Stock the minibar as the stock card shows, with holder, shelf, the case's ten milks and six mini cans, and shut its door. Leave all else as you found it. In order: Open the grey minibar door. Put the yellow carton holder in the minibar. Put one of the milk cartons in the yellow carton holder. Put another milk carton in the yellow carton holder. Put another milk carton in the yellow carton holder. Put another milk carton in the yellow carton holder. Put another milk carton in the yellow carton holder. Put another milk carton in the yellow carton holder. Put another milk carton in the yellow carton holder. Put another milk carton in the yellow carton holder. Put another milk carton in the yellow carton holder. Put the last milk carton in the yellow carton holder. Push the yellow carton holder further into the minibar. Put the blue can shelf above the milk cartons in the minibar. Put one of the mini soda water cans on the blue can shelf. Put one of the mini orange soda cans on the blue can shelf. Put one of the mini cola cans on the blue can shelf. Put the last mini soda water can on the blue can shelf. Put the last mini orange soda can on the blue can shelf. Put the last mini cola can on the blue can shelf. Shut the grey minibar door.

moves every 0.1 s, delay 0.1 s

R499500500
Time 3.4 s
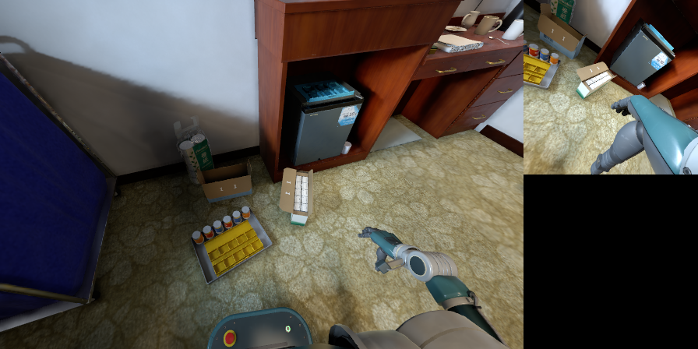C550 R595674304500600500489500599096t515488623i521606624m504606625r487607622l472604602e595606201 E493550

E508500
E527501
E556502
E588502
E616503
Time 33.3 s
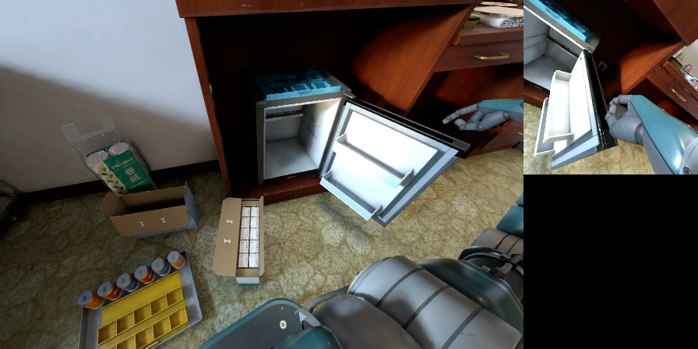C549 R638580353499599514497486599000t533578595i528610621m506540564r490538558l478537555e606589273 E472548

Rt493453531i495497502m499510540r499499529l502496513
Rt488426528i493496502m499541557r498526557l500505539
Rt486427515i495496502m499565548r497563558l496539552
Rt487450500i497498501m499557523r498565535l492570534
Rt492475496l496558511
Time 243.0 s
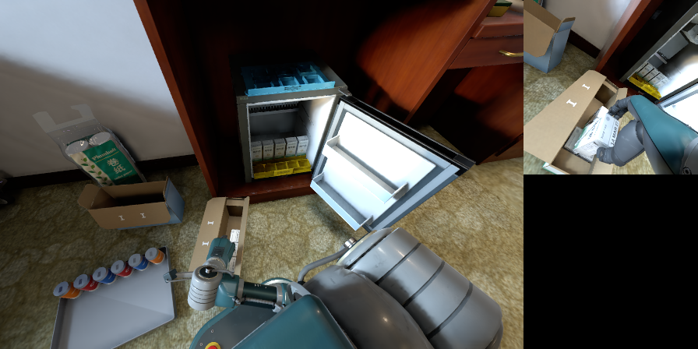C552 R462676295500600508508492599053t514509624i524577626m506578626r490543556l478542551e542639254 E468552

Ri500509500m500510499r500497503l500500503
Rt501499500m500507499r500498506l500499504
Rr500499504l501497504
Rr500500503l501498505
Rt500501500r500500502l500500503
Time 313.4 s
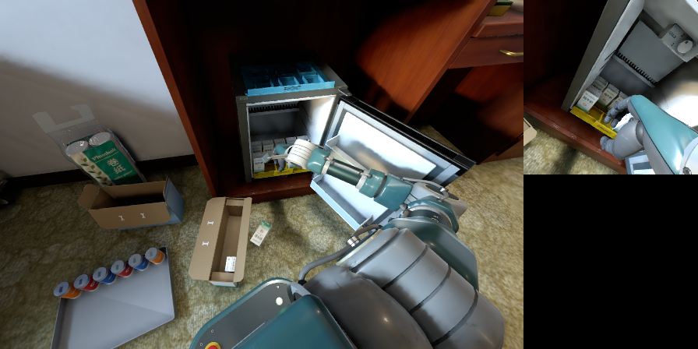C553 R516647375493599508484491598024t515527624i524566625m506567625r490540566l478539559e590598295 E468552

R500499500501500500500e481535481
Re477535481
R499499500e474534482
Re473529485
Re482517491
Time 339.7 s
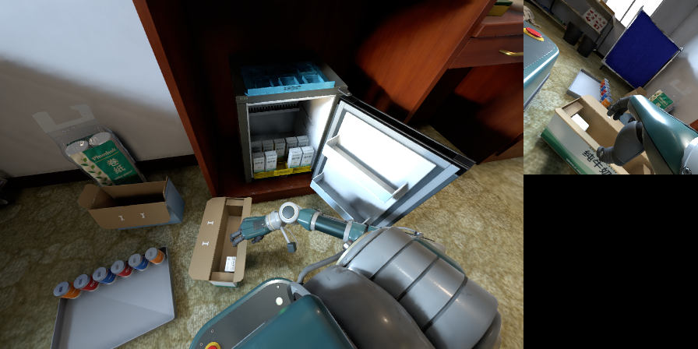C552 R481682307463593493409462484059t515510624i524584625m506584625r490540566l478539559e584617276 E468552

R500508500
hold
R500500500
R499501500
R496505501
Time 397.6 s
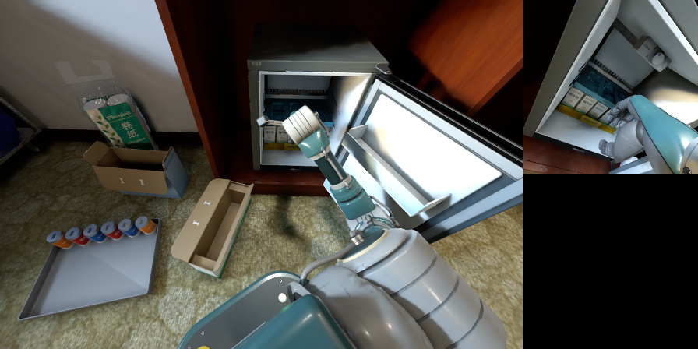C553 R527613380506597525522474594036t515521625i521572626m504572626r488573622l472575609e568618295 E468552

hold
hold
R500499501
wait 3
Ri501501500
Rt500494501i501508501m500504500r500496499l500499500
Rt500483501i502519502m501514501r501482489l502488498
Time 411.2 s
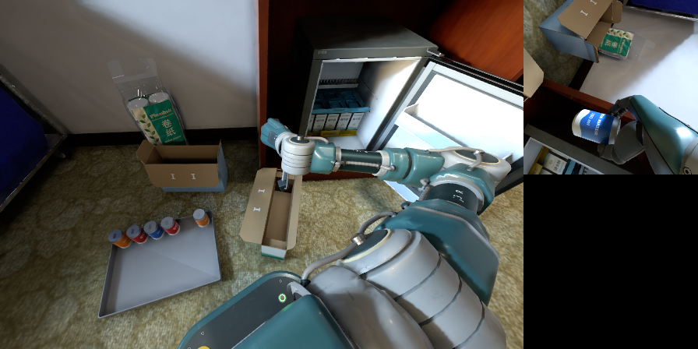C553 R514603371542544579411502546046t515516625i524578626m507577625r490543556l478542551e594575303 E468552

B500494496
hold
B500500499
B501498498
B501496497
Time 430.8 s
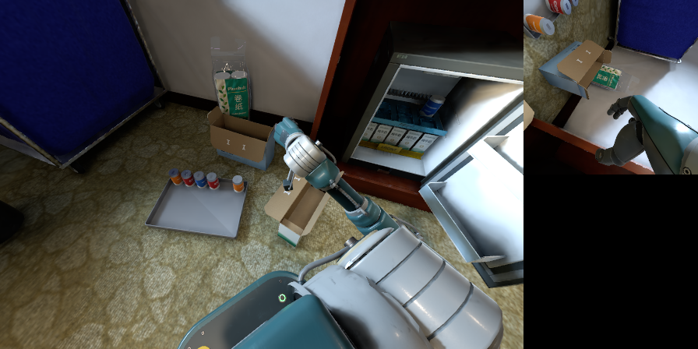C553 R527603370555544571421501561065t515507625i524587626m506587625r490541566l478539560e583618282 E468552

B487540565
B489536557
B491530547
B493523536
B496515525
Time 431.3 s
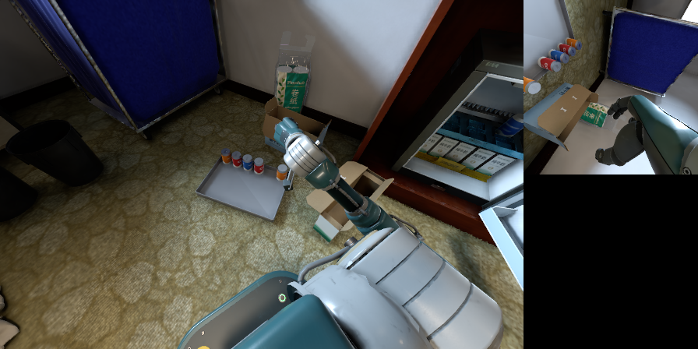C552 R527603370556544571421501561065t515507625i524587626m506587625r490541566l478539560e582618283 E468552

B498508512
hold
hold
hold
hold
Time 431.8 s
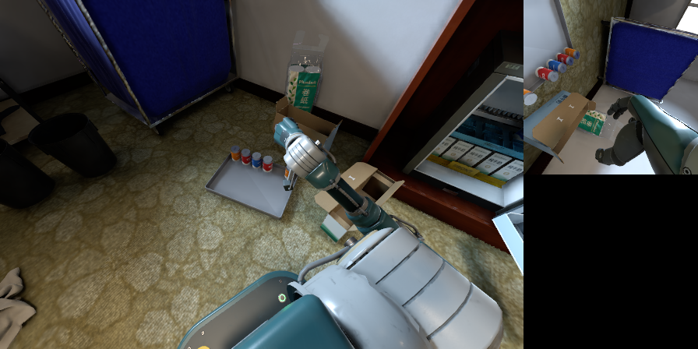C553 R527603370555544571421501561065t515507625i524587626m506587625r490541566l478539560e579618283 E468552

R500503501500501500500t500499500i499500500
R503522513499506501500t500500499
R505542525498512503500
R506552530498515504500m500501500
R507553530499515504500t500499500i500501499
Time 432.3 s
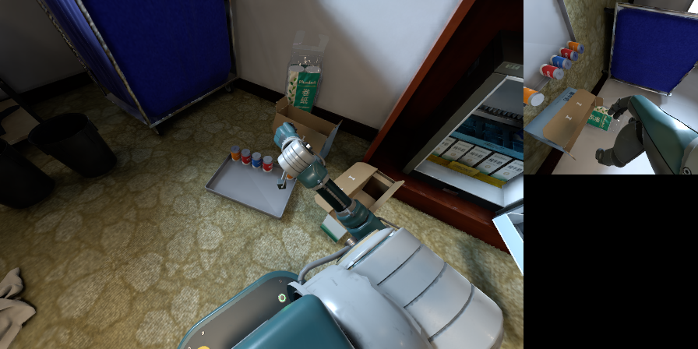C553 R529616377562547562429501570065t515507624i523587626m506587625r490541566l478539560e575621282 E468552

R507553530499514503500i500501500
R507553530498514503500m500501500
R507553531498515504500
R507552531499515504500t500499500
R507552531499515504500
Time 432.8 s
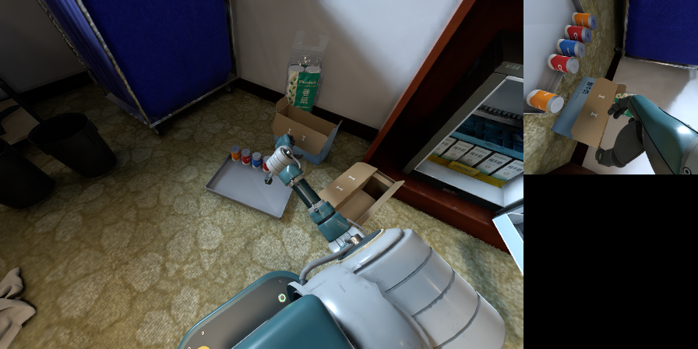C553 R534645393574554541452500588067t515506624i523588626m506588625r490541566l478539560e557630284 E468552

R507549529498513503500
R504530518499508502500
hold
R500500500
hold
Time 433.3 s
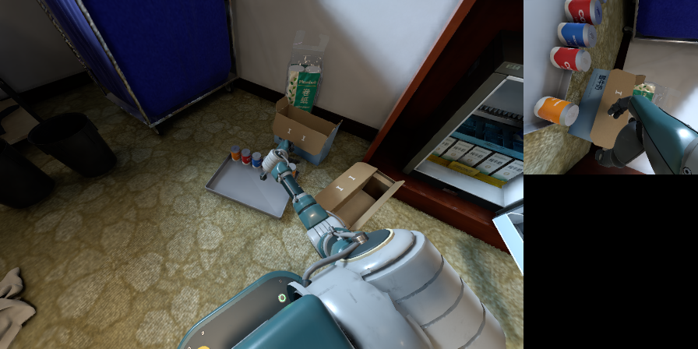C553 R536662402577557528466500594067t515505624i523588626m506588625r490541566l478539560e543630292 E468552

R500502500
R500515503
R500530505
R500537505
R501536504
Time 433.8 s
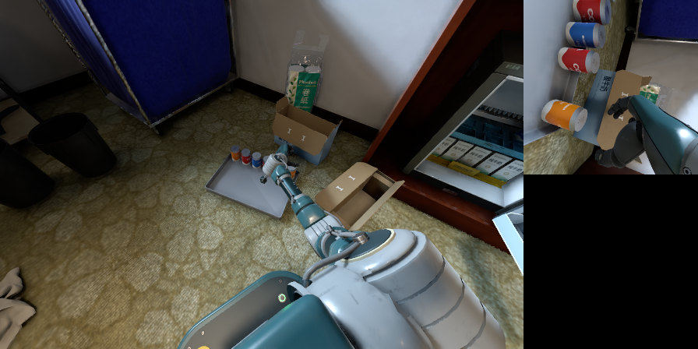C553 R537672403577557528466500594067t515505624i523588626m506588625r490541566l478539560e542630292 E468552

R501532503
R500528501
R499524501
R500521500
R500512500
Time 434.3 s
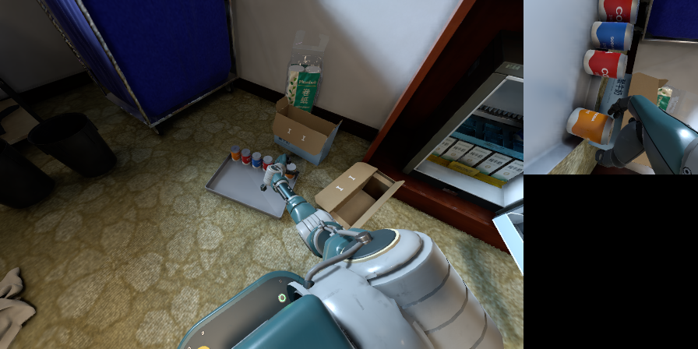C553 R537688404577557528466500594067t515505624i523588626m506588625r490541566l478539560e536628296 E468552

R500504499
hold
Rt500504500i500498499m500497500
Rt500510500i500493499m500492500
Rt500512500i500489500m500488500
Rt500510500i500495501m500496500l501500499
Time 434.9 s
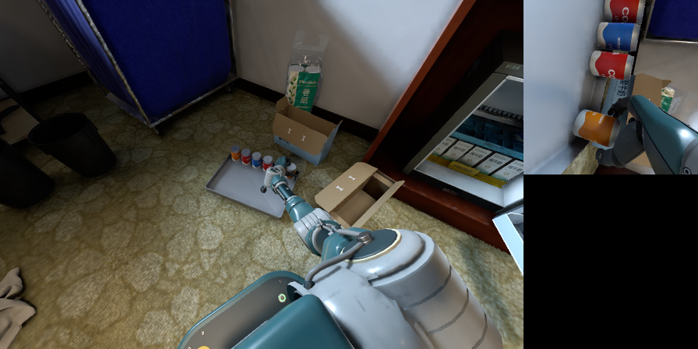C553 R537690404577557528466500594061t515509624i523585625m506585625r490541566l478539560e535628297 E468552

Rt500499500m500499500l501500500
Rt500503500i500498500m500498500
Rt501518497i499489498m500489498r500500498l500500498
Rt503533492i499482497m499483496r500500497
Rt503539488i499480496m499481494l501500497
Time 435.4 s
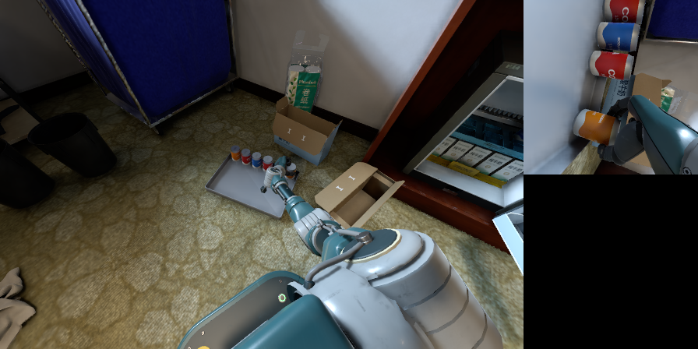C553 R537690404577557528466500594048t515515624i523579626m506578625r490541565l479539559e535628297 E468552

Rt503535490i499482497m499483495r500500497l501501497
Rt503533491r500500497
Rt502528493i499485497m500486496l500500498
Rt502521496i499488498m500489497r500500497l500500498
Rt501515498i499491499m500492499l500500498
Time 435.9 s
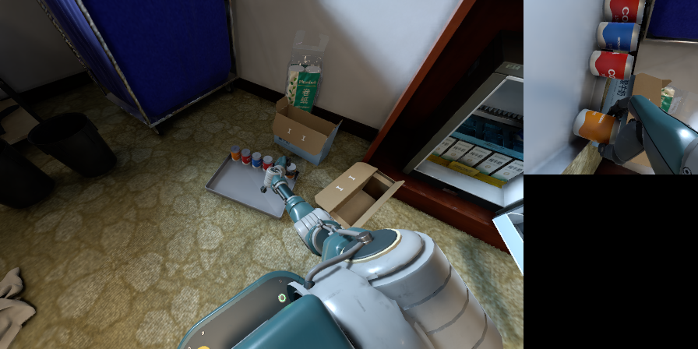C553 R537690404577557528466500594045t515517624i524578625m506577625r490541561l479540555e535628297 E468552

R500496500t501511499i499493500m500494499r500501497l500501498
R500484500t500508499i499495499m500496499l500501498
R501473500t500507499i500496499m500497499
R500479500t500509499r500501499l500501499
Rt500514498i499493499m500494499
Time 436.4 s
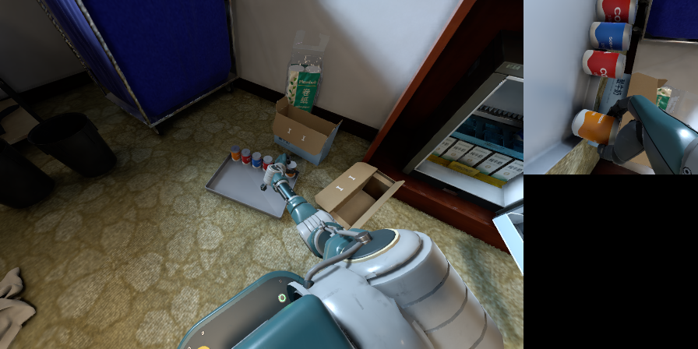C553 R537684404577557528466500594047t515515624i524578625m507577625r490541557l478541552e537629295 E468552

Rt501521496i499490499m500491498
Rt501525495i499488498m499489497
Ri499487498m499489497r499501499
R500498499t501523495i499488498
R500484500t501521496i499489499m500490498
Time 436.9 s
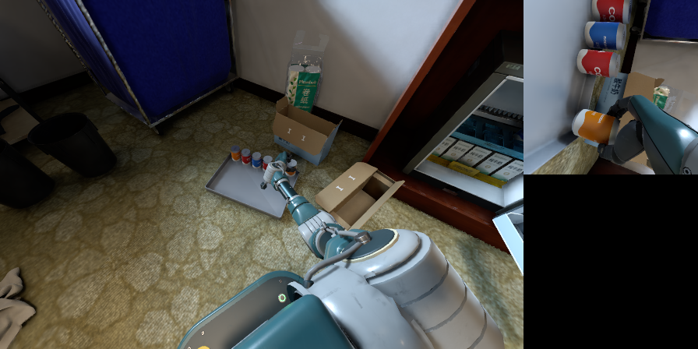C553 R537683404577557528466500594046t515516624i524578625m506576625r490542557l478542552e538629295 E468552

R500461500t501520497l500500499e513500497
R500444499t500519497m500491498
R501440496t500518497i499490499
R504442489501497499500t500516497i499492499m500493498
R509446478501493497500t500515498
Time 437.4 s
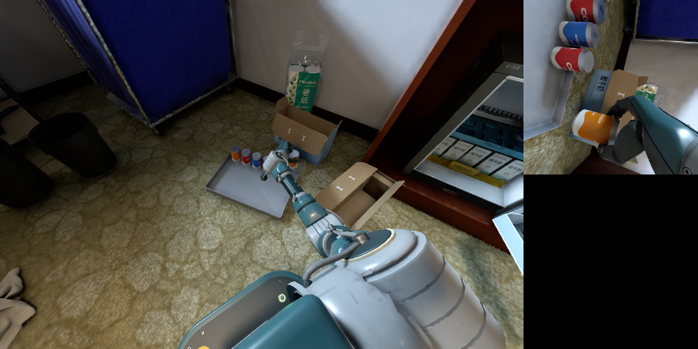C553 R537663404577557528466500594046t515515624i524577626m507576625r489543556l478542551e544629293 E468552

R513449470501491496500t500513498i499493499m500494498
R514450467502490496500
R514450466502489496500m499494499
R514451466502490496500t501516498i499492499m499493499
R514450467502490496500t501517498
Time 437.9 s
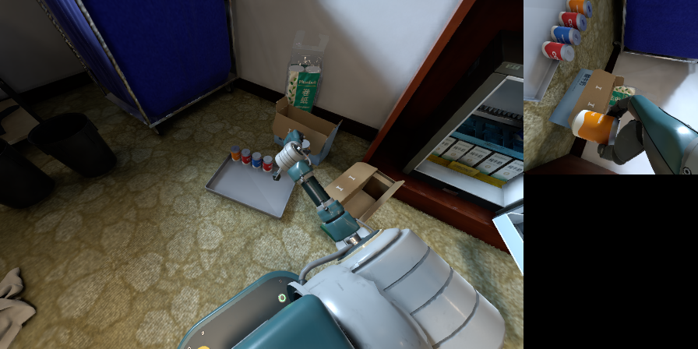C553 R543635389574552543450499586047t515515624i524577626m507576625r489543556l478542551e564628282 E468552

R514451467502490496500t501518497m500492498
R515450467502490496500t501516498
R515450467501490496500m500493498
R511461474501492497500t500515498
R505481487
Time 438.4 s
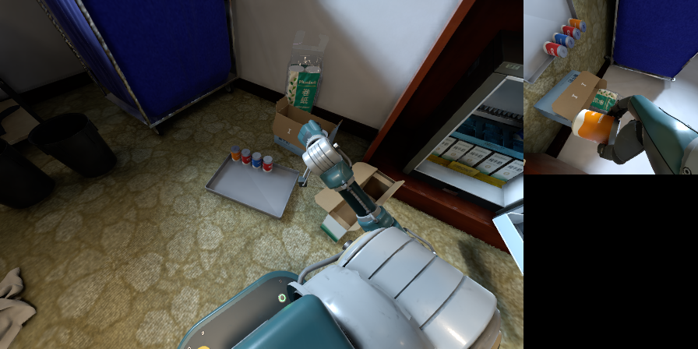C553 R550608372567545559433501575047t516515625i524578626m507576625r489543556l478542551e585617272 E468552

Ri499493499
Rt500515498
hold
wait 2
R501499500
R502499500
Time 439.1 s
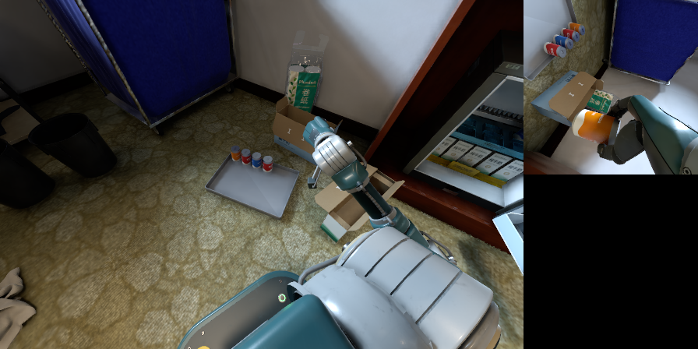C553 R551603369566544561431501573047t516515625i524578626m507576625r489543556l478542551e588615271 E468552

hold
hold
hold
B500497496
B501490487
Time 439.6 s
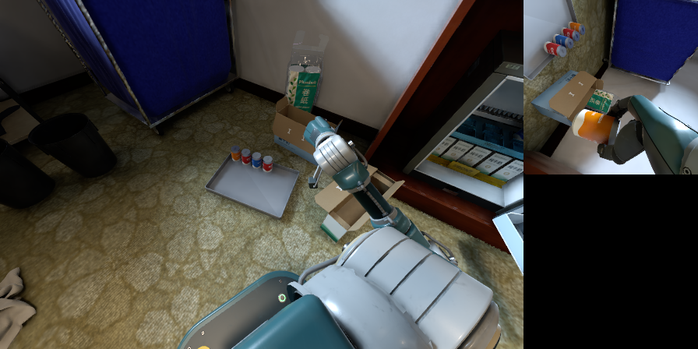C553 R551603369566544561431501573047t516515625i524578626m507576625r489543556l478542551e588615270 E468552

B503481474
B504470460
B504461448
B504454439
B504450432
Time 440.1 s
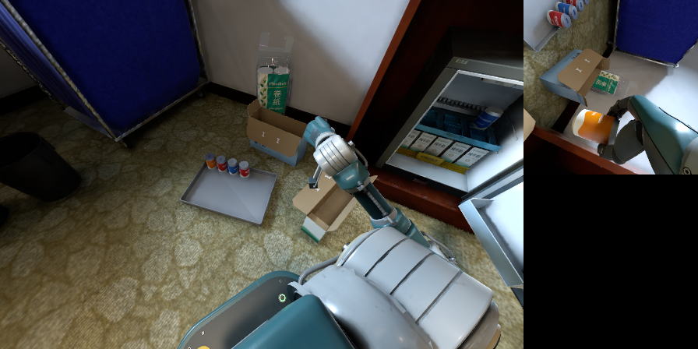C553 R552603369566544561431501573047t516515625i524578626m507576625r489543556l478542551e585615271 E468552

B504447427
B504446426
B504446427
R499498499 B504449431
B503454438
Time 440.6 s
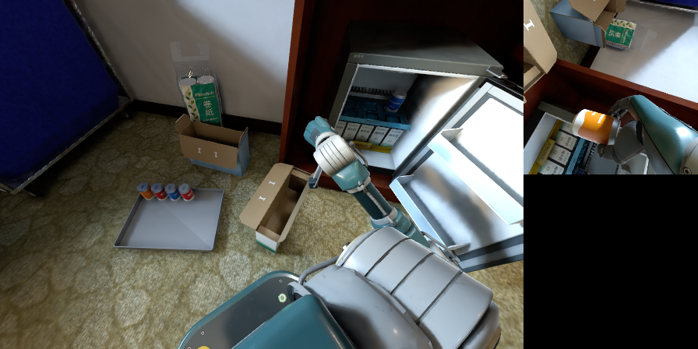C553 R551603369566544561431501573047t515515625i524578626m507576625r489543556l478542551e584615270 E468552

B503462447
B503470458
B503479471
B502489485
hold
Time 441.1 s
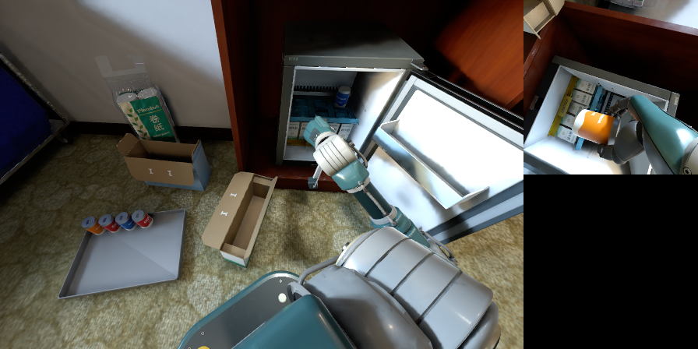C553 R551603369565544561431501573047t515515625i524578626m507576625r489543556l478542551e587615270 E468552

hold
hold
hold
hold
R507501526
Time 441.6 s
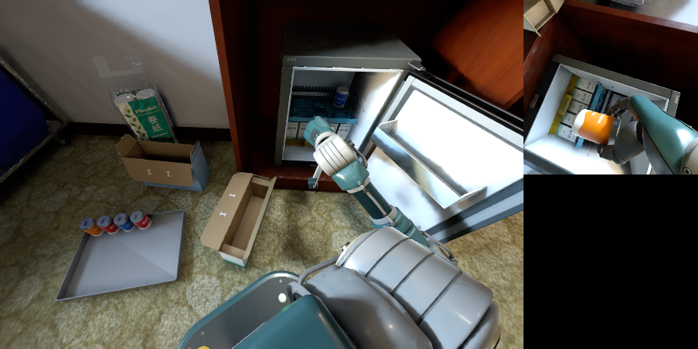C553 R551603369566544561431501573047t516515625i524578626m507576625r489543556l478542551e588615270 E468552

R515502553500499499500t499516497i499492499
R519502564
R518502564501499499500
R516501562
R513501560501499499500t500517497m500492498
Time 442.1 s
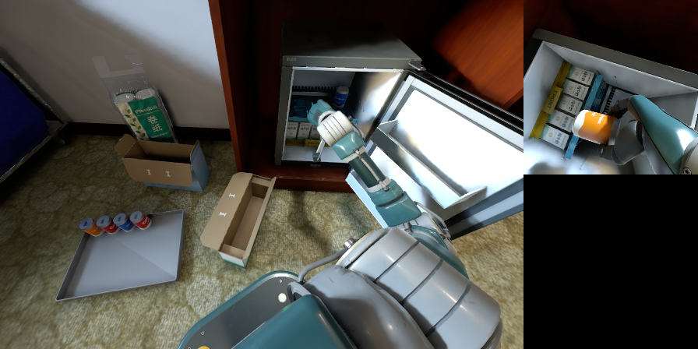C553 R560605397566543561431502572047t515515624i523578626m507576625r489543556l478542551e587609285 E468552

R510500558
R507500556t501517497
R505499553
R504500549
R503500542
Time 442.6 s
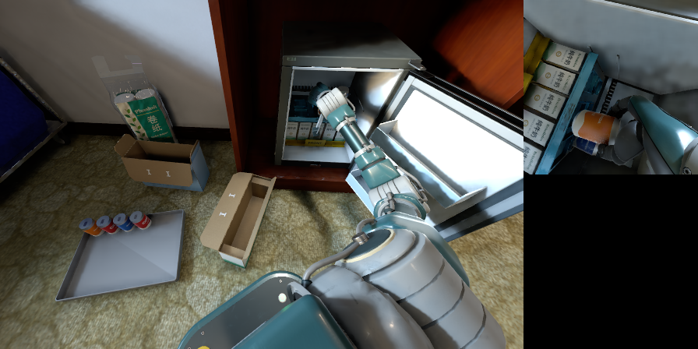C553 R565606428566543562431503572046t515515624i523578626m507576625r489543556l478542551e579601305 E468552

R502501536
R502501533
R502502533
R502502533
R502501530
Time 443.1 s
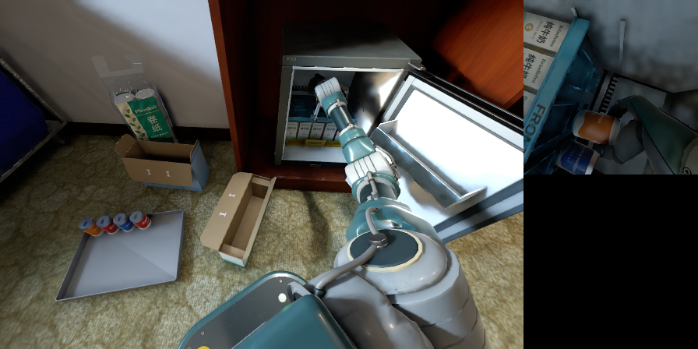C553 R567608447566543562431503572046t515515624i523578626m507576625r489543556l478542551e566594319 E468552

R501499518
hold
hold
R499499499501500500500
hold
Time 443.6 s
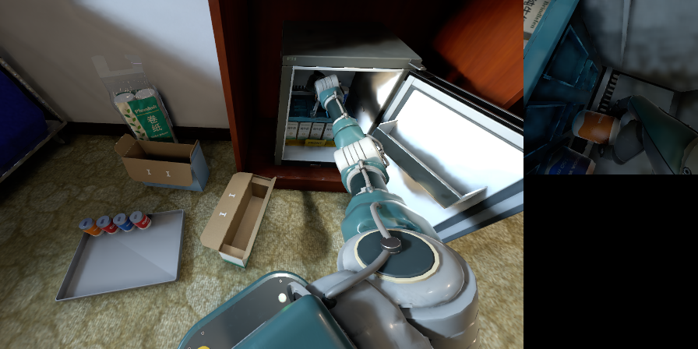C553 R567608454565543562430503572046t515515624i523578626m507576625r489543556l478542551e558588326 E468552

hold
hold
hold
R499497498
R498497498
hold
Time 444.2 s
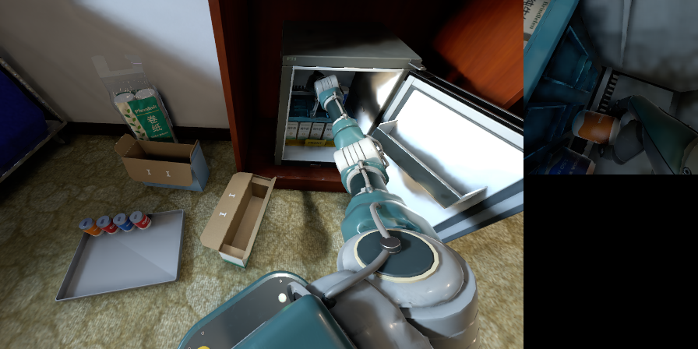C553 R567608454565543562430502572046t515515624i523578626m507576625r489543556l478542551e558589326 E468552

hold
hold
R500500499502499501500
R501503500504498502500t502516498
R501505500503499502500
R500505499
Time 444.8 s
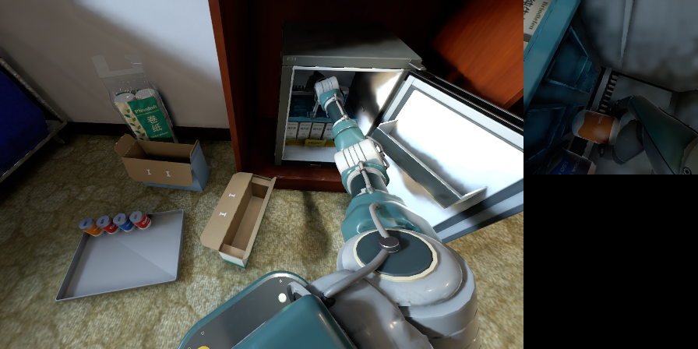C553 R567609454564542565429499571046t515515624i523578626m507576625r489543556l478542551e558590325 E468552

R497503496
R496500495t500517497
R498500498497500503500
R503501502494500507500
R505501503495500507500
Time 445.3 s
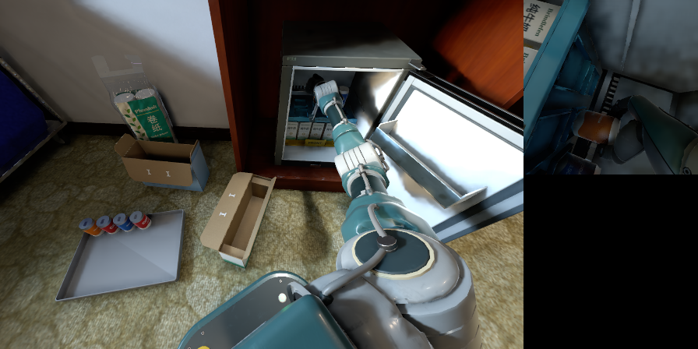C553 R566611454563544564429498571046t516515624i523578626m507576625r489543556l478542551e559591324 E468552

R504500502497500504500
R502501500498500502500
hold
R500498499
hold
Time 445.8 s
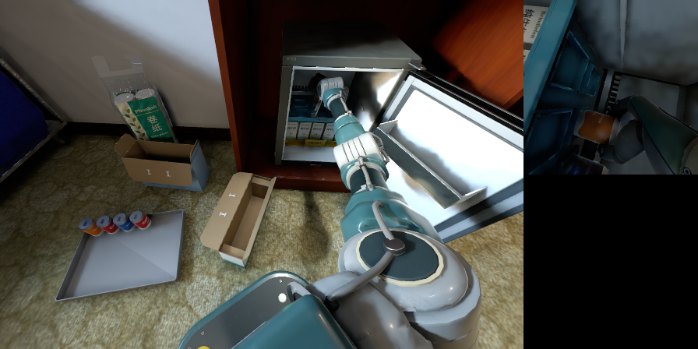C553 R568613455559553561429497571046t515515624i523578626m507576625r489543556l478542551e557586327 E468552

Rt501513498i500494499m500494498
R500498498t500504500i500498500m500498500
Rt500499500i500501500m500501500
R501499498t500499500i499501500m500501500
Rt500499500i499502500m500502500
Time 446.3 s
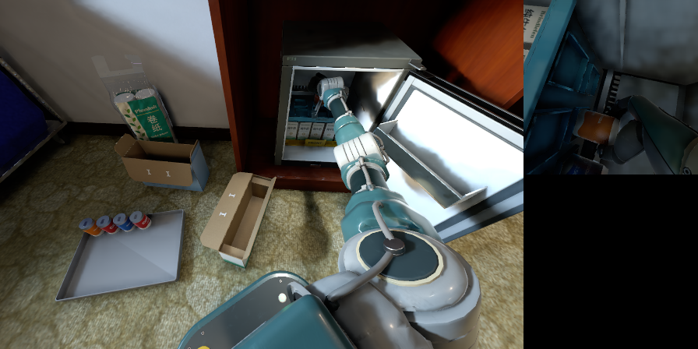C553 R568613455559552561429497571049t516514624i524579626m507577626r489543556l478542551e557586327 E468552

Rt500498500i500503500m500502500
R498498497t500495500i500506500m500507500r500499501l500499501
R490495489t500494500i500506500m500508500r500500503
R483492478m499508500r500499504l500499504
R482491466i500502500m499503500r500500505l502498505
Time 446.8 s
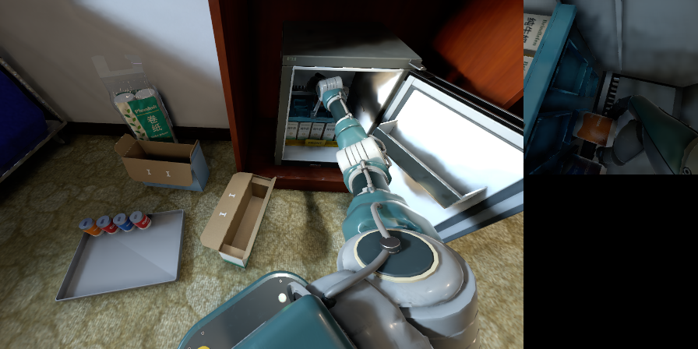C553 R565612452559552561429497571062t515509624i523585626m507585626r490542558l477541552e559588325 E468552

R487492457r500498506l501499506
R493494446r500500504e538519464
R496494438499500500500m500499500r500500502l500500503e541515459
R498494435r500500502e540510457
R498494435r500499502e534508457
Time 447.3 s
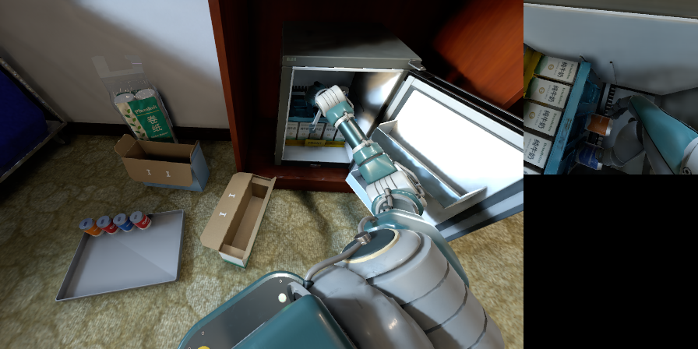C553 R560608425559552562429497571065t515507624i523586626m506587626r490542564l478539558e578599308 E468552

R496494435r500499501l501500501e527510458
R493495435r500499501e519513459
R487495436500501498500
R482494438501501495500
R477495439502501493500
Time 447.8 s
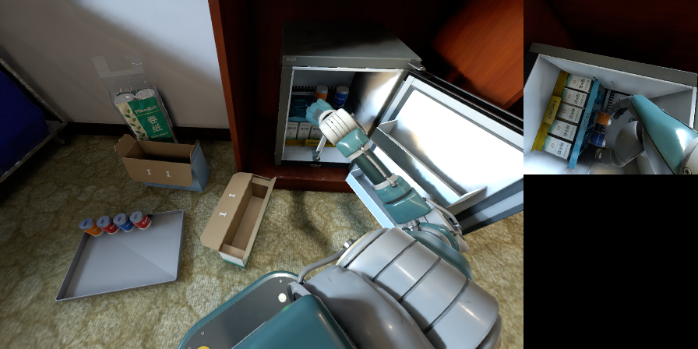C553 R555605390560550562429497570064t515507624i523586626m506586626r490540566l479539560e591605285 E468552

R477496444502501493500
R485497465
hold
R499500499500501499500
hold
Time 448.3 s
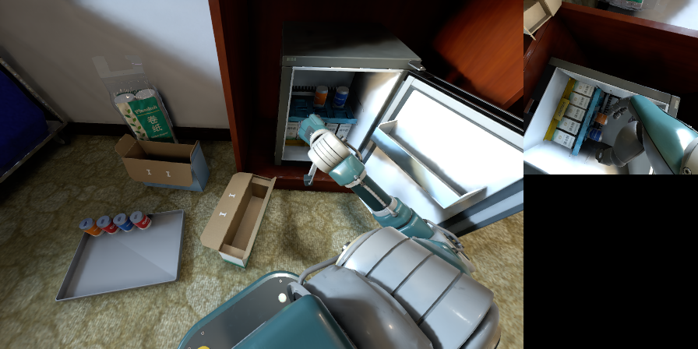C553 R547603372564544563430501571064t515507624i523586626m506586626r490540566l479539560e591610276 E468552

hold
hold
hold
R500500500
R500501500
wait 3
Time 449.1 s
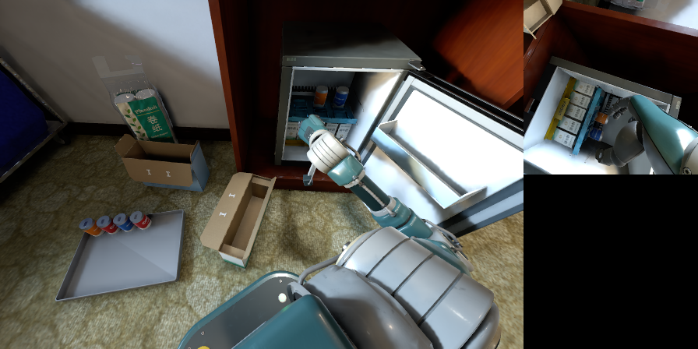C553 R548603372565544563430501571064t515507624i523586626m506586626r490540566l479539560e591610276 E468552

B500502501
B502508504
B506516507
B509524511
B512532515
B514539518
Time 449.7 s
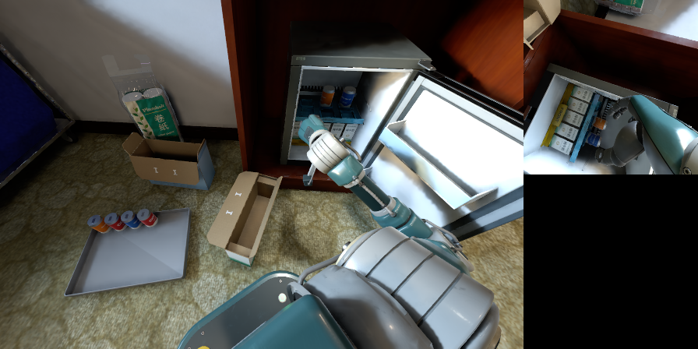C553 R547603372565544563430501571064t515507624i523586626m506586626r490540566l479539560e590610276 E468552

B516545521
B518551523
B519556526
B520560527
B521563529
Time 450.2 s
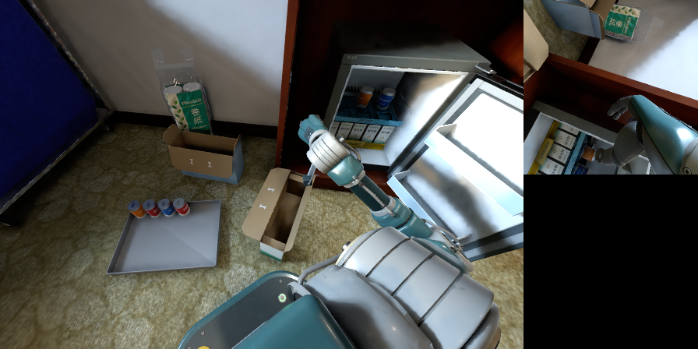C553 R547603372565544563430501571064t515507624i523586626m506586626r490540566l479539560e590610276 E468552

B522565530
B523566531
B523566530
B522565530
B521563529
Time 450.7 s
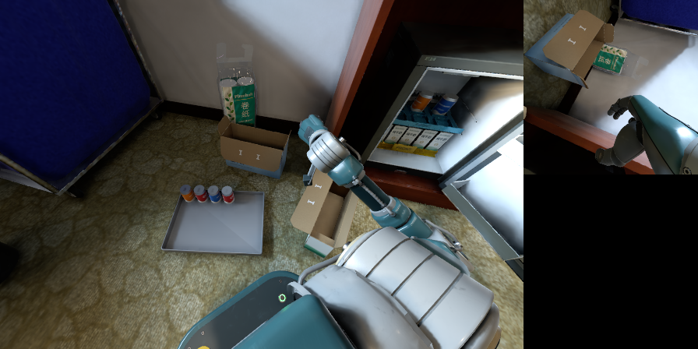C553 R547603372565544563430501571064t515507624i523586626m506586626r490540566l479539560e591610276 E468552

B521560528
B520556525
B518551523
B515545521
B513539518
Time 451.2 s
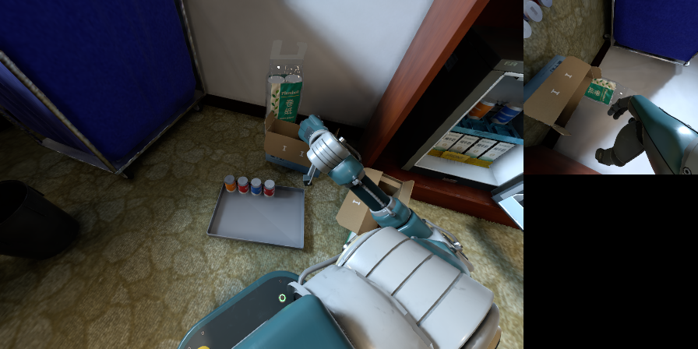C553 R548603372565544563430501571064t515507624i523586626m506586626r490540566l479539560e591610276 E468552

B511532515
B509524511
B506516507
B503508504
hold
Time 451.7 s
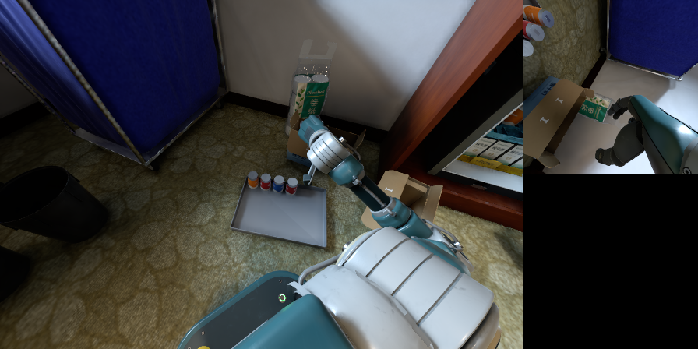C553 R548603372565544563430501571064t515507624i523586626m506586626r490540566l479539560e591610276 E468552

hold
hold
hold
R499503500500502500500
R496522505500511502500
